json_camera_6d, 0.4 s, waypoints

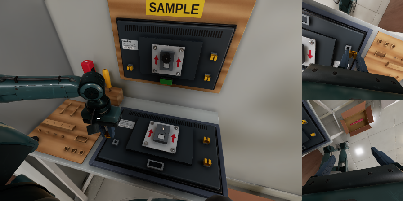R 409 137 167, 0 76 66, 91 26 -31, 110. L -155 119 516, 0 76 65, -99 -10 11, 21. Base. Head 24 41. Camera 530, 0 -75 -66
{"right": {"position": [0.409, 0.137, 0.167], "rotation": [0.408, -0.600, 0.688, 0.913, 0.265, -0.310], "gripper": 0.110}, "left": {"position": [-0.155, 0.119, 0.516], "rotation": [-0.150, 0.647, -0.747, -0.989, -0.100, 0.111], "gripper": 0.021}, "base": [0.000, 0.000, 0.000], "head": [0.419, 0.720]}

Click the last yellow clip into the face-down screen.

{"right": {"position": [0.409, 0.137, 0.167], "rotation": [0.408, -0.602, 0.686, 0.913, 0.270, -0.306], "gripper": 0.110}, "left": {"position": [-0.137, 0.124, 0.524], "rotation": [-0.248, 0.636, -0.731, -0.969, -0.160, 0.189], "gripper": 0.012}, "base": [0.000, 0.000, 0.000], "head": [0.419, 0.720]}
